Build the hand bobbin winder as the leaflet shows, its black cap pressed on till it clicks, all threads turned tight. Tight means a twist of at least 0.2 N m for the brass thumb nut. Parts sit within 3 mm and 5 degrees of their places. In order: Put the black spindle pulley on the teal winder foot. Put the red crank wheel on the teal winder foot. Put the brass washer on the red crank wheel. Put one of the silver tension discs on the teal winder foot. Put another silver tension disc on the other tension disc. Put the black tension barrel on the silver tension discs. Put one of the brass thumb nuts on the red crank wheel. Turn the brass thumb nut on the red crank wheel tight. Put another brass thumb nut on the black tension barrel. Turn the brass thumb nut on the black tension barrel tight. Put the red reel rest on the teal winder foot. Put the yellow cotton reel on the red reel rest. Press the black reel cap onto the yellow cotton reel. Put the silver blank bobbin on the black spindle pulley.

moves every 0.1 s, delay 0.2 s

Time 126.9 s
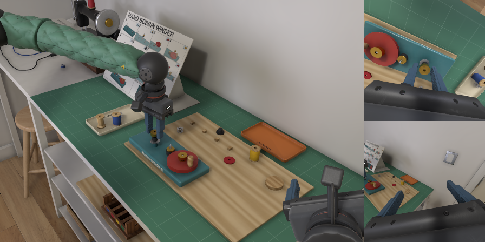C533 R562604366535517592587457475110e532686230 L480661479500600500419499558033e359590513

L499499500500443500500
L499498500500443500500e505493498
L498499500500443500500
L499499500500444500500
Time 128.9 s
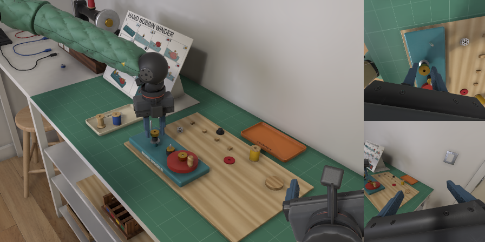C533 R562604366535517592587457475110e532686230 L480661479500600500593500537033e362570508

L499499500500492500500
L499498500500524500500
L499499500500545500500
L498499500500553500500e502515505
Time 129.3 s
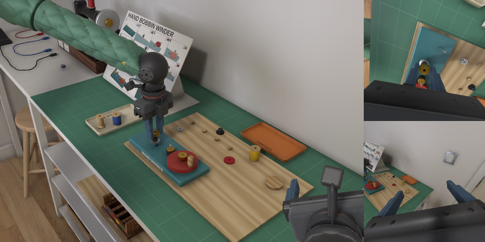C533 R562604366535517592587457475110e532686231 L480661479500600500575500566026e363566506

L499499500500557500500
L499499500500558500500e502515505
L499499500499558500500
L499499500499557500500e502514505
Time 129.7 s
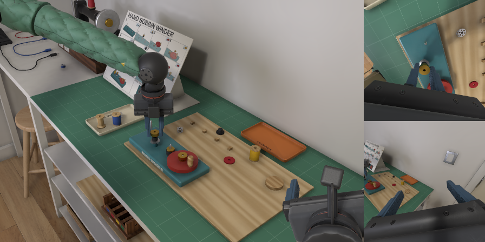C533 R562604366535517592587457475110e532686231 L480661479500600501600500496026e362572508

L499499500500557499500
L499499500500558499500e502512504
L499499500500556500500
L499499500500557500500e503512503
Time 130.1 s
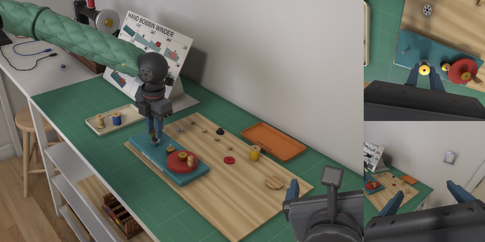C533 R562604366535517592587457475110e532686230 L480661479500600500564500423026e361577510

L499499500499557500500
L499499500499557500500e503511503
L499499500499556499500
L499499500500556499500e504510502
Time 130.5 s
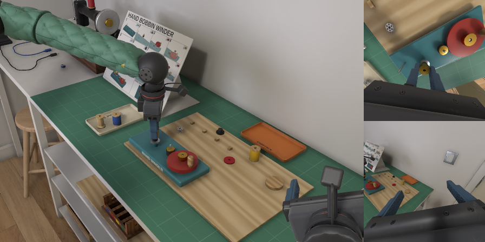C533 R562604366535517592587457475110e532686231 L480661479499600500485500401026e360581511

L499499500500556500500
L499499500500556500500e504510502
L499499500500557500500
L499499500499557500500e504509502
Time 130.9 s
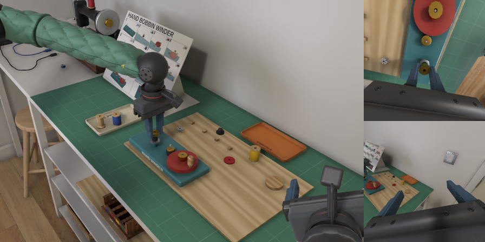C533 R562604366535517592587457475110e532686230 L480661479500600500418500443026e360585512

L499499500499558500500
L499499500500558500500e504510502
L499499500500557499500
L499499500500556500500e504506501
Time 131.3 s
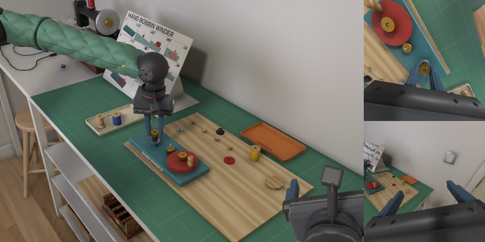C533 R562604366535517592587457475110e532686230 L480661479499600500403500523026e360588513

L498499500500556500500
L499499500500556500500
L498499500500551500500e505508501
L499499500500544500500
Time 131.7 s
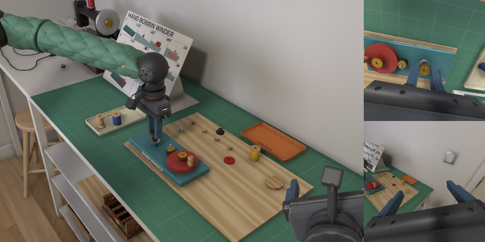C533 R562604366535517592587457475110e532686230 L480661479500600500451500587026e359591514

L499499500500525500500
L499499500500510500500
hold
hold
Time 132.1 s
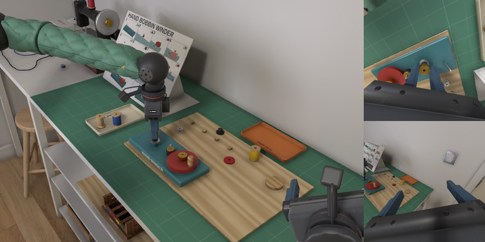C533 R562604366535517592587457475110e532686230 L480661479499600500499500600026e359593514

L498499500500482500510e502498500
L498499500500464500507
L499499500500452500500e504496499
L499498500500446499500
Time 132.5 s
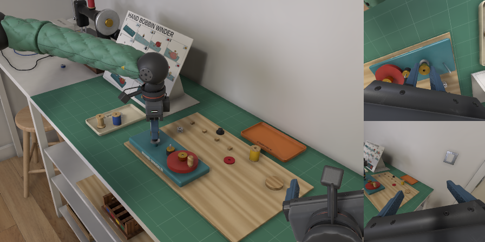C533 R562604366535517592587457475110e532686230 L480661479499600500484500599035e359592514

L499498500500444500500e504495499
L498498500500444500500
L499499499500442500500e504494499
L498499499500442500500
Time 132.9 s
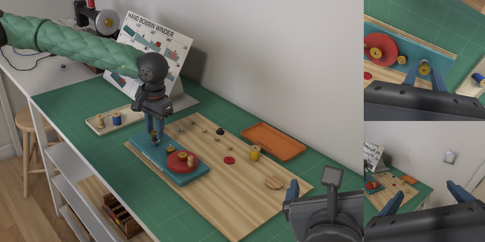C533 R562604366535517592587457475110e532686230 L480661479499600500419500559033e359590513

L499499500500444500500e505493498
L499499501500444500500
L499498500500444500500
L498499500500443500500e504495499
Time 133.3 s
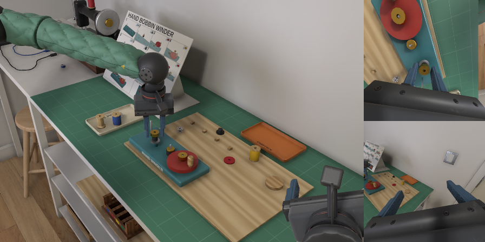C533 R562604366535517592587457475110e532686230 L480661479500600500402499479033e360587513

L499498500501442499500
L499498500501443499500e504492498
L498499499500444500500
L499499500500443500500e505493498
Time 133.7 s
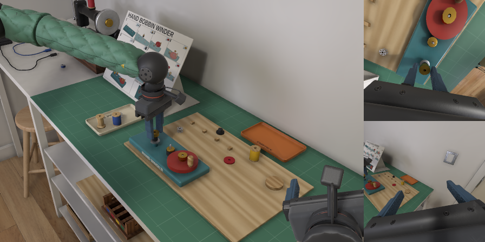C533 R562604366535517592587457475110e532686230 L480661479500600500449500414033e360584512

L499499500500444500500
L499498500500444500500e506491497
L499498500500444500500
L499498500500443500500e506491497
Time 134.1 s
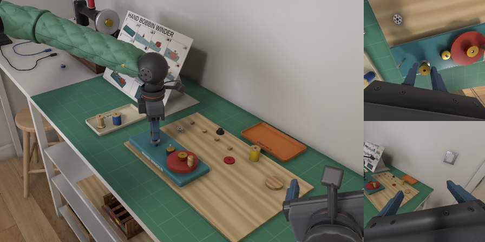C533 R562604366535517592587457475110e532686230 L480662479500600500529500404033e360580511

L498499500500443500500
L498499500500443500500e508490496
L499499500500443500500
L499498500500443500500
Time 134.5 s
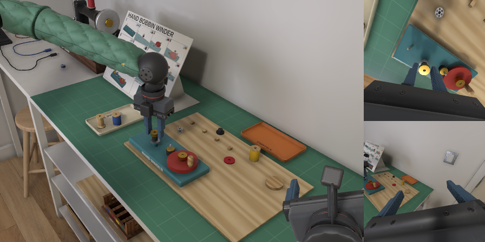C533 R562604366535517592587457475110e532686230 L480662479500600500590500457033e361576510

L498499500500443500500e508490496
L499498500500444500500
L499498499500449500500
L498499500500460500482
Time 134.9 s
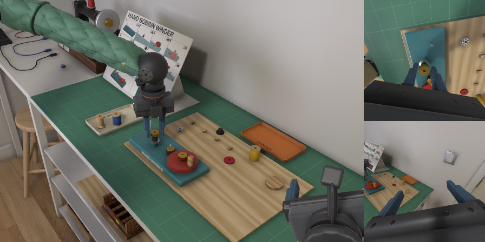C533 R562604366535517592587457475110e532686230 L480661479500600500593500538033e362571508

L498499500500492500500e506500499
L499499500500524500500
L499499500500545500500
L499499500500554500500e503514505
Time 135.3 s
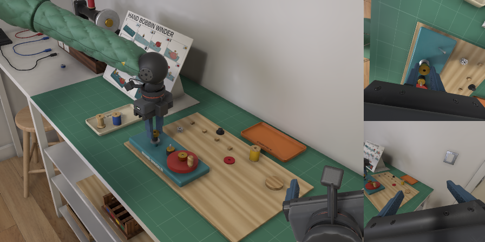C533 R562604366535517592587457475110e532686230 L480661479500600500575500566026e362568507

L499499500500557500500
L499499500500557500500e503513504
L499499500500558500500
L499499500500557500500
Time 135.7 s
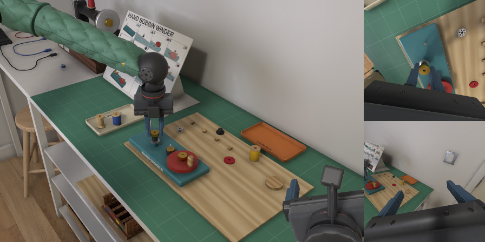C533 R562604366535517592587457475110e532686230 L480661479500600500600500495026e361572508

L499499500500557500500e503513504
L499499500500557500500
L498499500500557500500e503511503
L498499500499557500500
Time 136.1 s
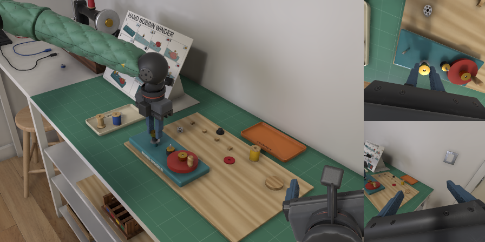C533 R562604366535517592587457475110e532686230 L480661479500600500564500423026e361577510

L498499500499557500500e503511503
L498499500500557500500
L499499500500557499500e503512503
L499499500500556500500
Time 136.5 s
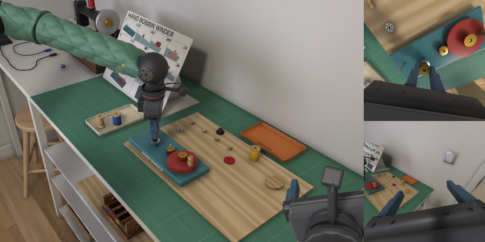C533 R562604366535517592587457475110e532686230 L480661479500600500485500401026e360581511

L498499500500557500500e504509502
L498499500500557500500
L498499500500557500500e503510502
L498499500500558500500
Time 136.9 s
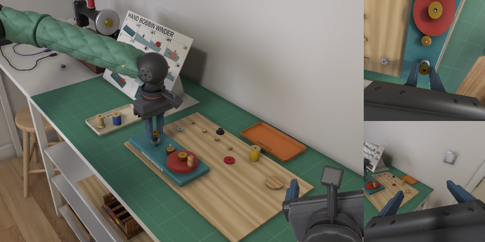C533 R562604366535517592587457475110e532686230 L480661479500600500418500443026e360585512

L499499500500557500500e506508501
L499499500500557500500
L499499500500557500500e506508501
L499499500500556500500
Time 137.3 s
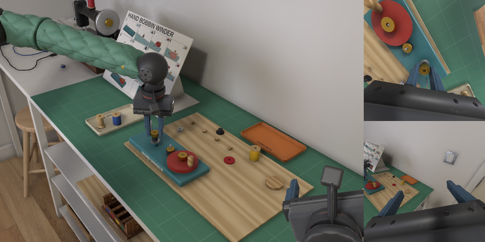C533 R562604366535517592587457475110e532686231 L480661479500600500403500523026e359588513

L499499500500557500500e505508501
L499499500500556500500
L499499500500551500500
L499499500500543500500e504505501
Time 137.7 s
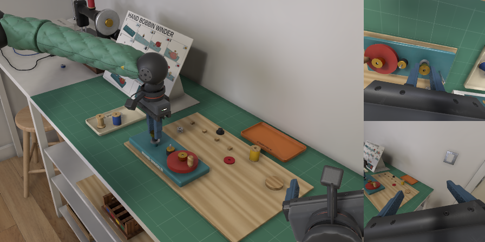C533 R562604366535517592587457475110e532686231 L480662479500600500451500587026e359591514

L499499500500526500500
hold
L499499500500502500500
hold
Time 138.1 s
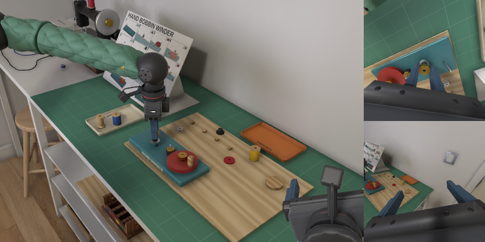C533 R562604366535517592587457475110e532686230 L480662479500600500499500600026e359593514

hold
L499499500500484500510
L499499500500466500507
L499499500500455500500e505497499
L498499500500449500500
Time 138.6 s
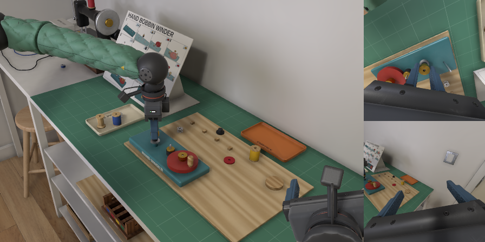C533 R562604366535517592587457475110e532686230 L480662479500600500491500600026e359593514

L498498500500446500500e503494499
L498498500500445500500
L499498500500446500500
L499499499500446500500e504496499
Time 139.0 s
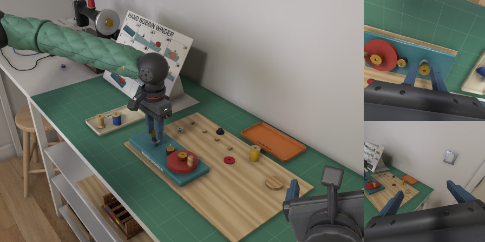C533 R562604366535517592587457475110e532686230 L480662479499600500428500570033e359591514

L499499500500447500500
L499498500500447500500e505493498
L499498500500446500500
L499498500501446500500
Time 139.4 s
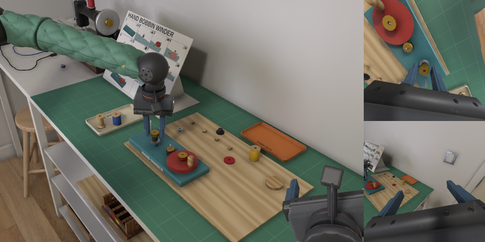C533 R562604366535517592587457475110e532686231 L480662479499600500400499499033e360588513

L498500500500446500500e503495499
L498499500500446499500
L499498500500446499500e504493498
L499499500500446500500
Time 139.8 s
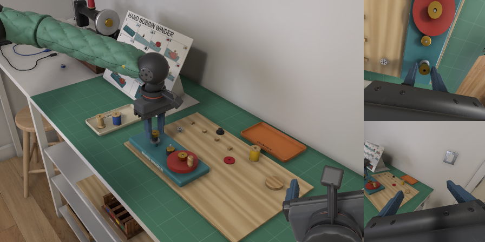C533 R562604366535517592587457475110e532686230 L480662479500600500430499428033e360585512

L499499500500446500500e508492497
L499499500500446500500
L498498500500446500500
L498498500500446500500e507493497
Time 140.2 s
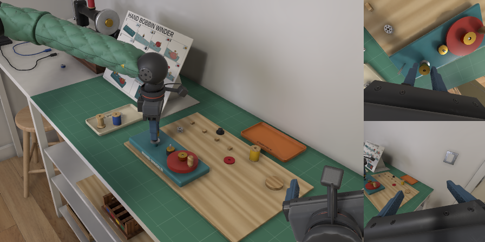C533 R562604366535517592587457475110e532686230 L480662479500600500502500400033e360581511

L499498500500445500500
L499498499500446500500
L498499500500446500500e507492497
L498499500500448500500
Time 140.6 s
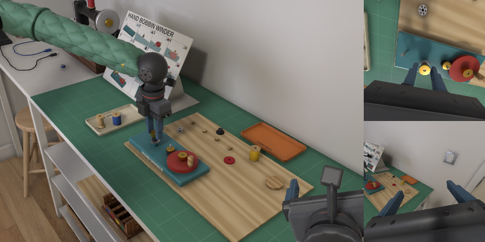C533 R562604366535517592587457475110e532686231 L480661479501600500572500430033e360577510

L499498500500451500500e508490496
L499500500500462501482
L499498500500492500500
L499499500500523500500
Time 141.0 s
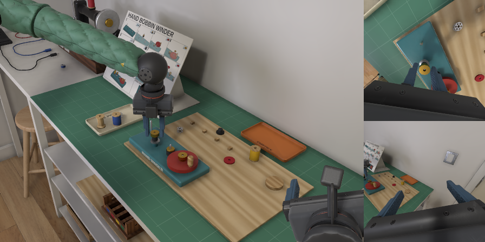C533 R562604366535517592587457475110e532686231 L480662479500600500600500500033e361573509

L498499500500543500500e503511504
L499499500500551500500
L499499500500554500500e503512504
L499499500500481500500
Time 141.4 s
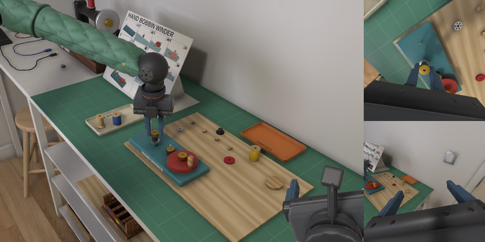C533 R562604366535517592587457475110e532686230 L480661479500600500598500481026e361574509

hold
hold
hold
hold
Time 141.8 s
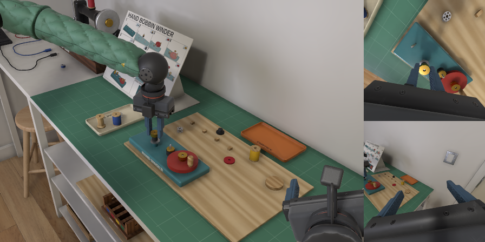C533 R562604366535517592587457475110e532686230 L480661479500600500596500472025e361575510

L498499500500506500500
L499499500500513500500
L499499500500516500500
L499498500500515499500e504503500
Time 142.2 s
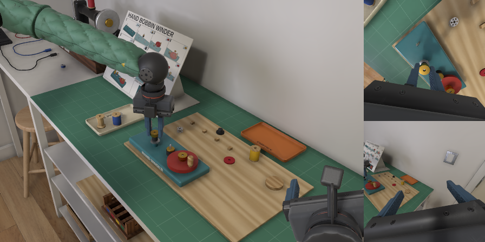C533 R562604366535517592587457475110e532686231 L480661479500600500597500477025e361575509

L499498500500515499500
L499498500500516500500
L499498500500516500500
L499498500500515500500
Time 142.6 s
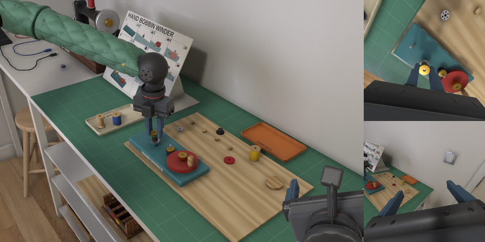C533 R562604366535517592587457475110e532686230 L480661479500600500590500456024e361576510

L499498500500511500500
L498498500500508499500
L498498500500506499500
L498498500500506500500
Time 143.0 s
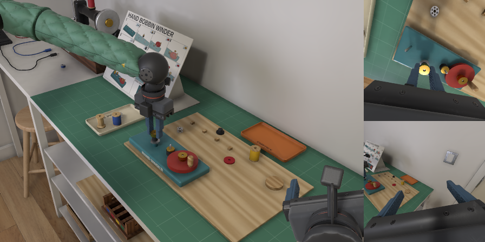C533 R562604366535517592587457475110e532686230 L480661479499600500579501439024e361577510

L499498500499506500500
L499498499499506500500
L499498500500506500500
L498498500500506500500
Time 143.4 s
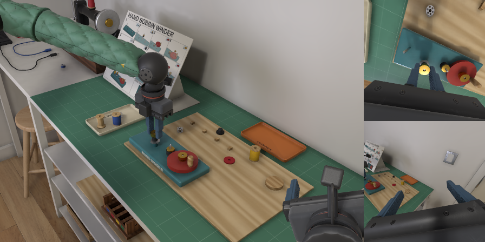C533 R562604366535517592587457475110e532686230 L480661479500600500574500433024e360578510

L498498500500506500500e505500500
L498498500500506500500
L498498500500506500500
L498499500500498500500
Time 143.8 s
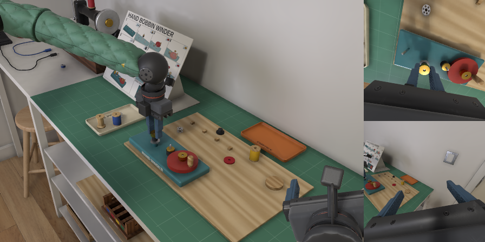C533 R562604366535517592587457475110e532686230 L480661479500600500569500428024e360578510

hold
hold
hold
hold
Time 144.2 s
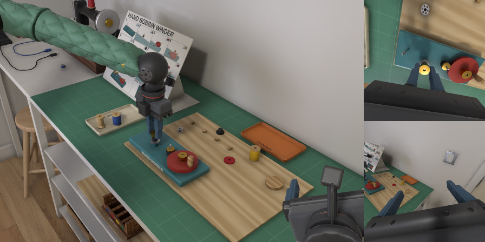C533 R562604366535517592587457475110e532686230 L480661479500600500568500427024e360578510

L499499500500500500510
L499499500500500500509
hold
hold
hold
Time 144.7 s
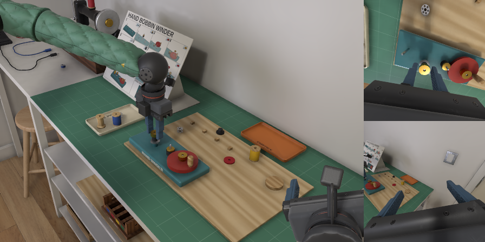C533 R562604366535517592587457475110e532686231 L480662479500600500568500427033e360578510

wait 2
L501486500
L506475499
L521470496502500498500
L535476494505500495503
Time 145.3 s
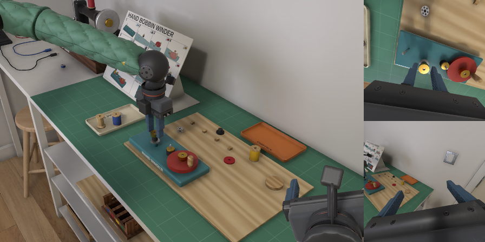C533 R562604367535517592587457475110e532686230 L481658479500600500568500427033e361577510

L546484491508501491500e539489491
L550492491511501488507e540490490
L549496491513501486500e538492490
L546497492514501485504e536494490
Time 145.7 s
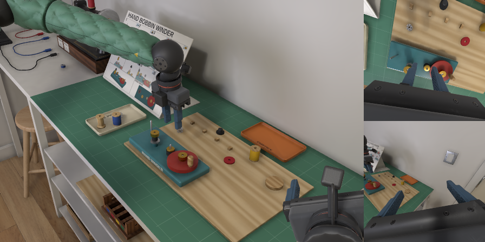C533 R562604366535517592587457475110e532686230 L496650476509599508568500427040e370572507

L544497493513501485500e534496490
L543499492513502485503e535497489
L542504492513502485500
L540511492514502484500
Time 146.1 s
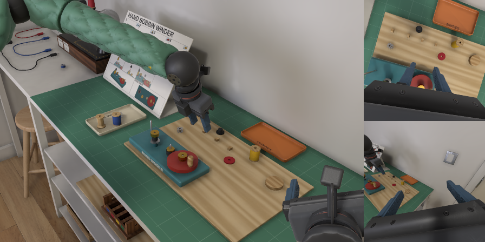C533 R562604366535517592587457475110e532686231 L516649472528592525567500426047e384568503

L534524494513501485500
L525532495512501486500
L516536497510501488500e526527499
L509532498507501491500e520526500
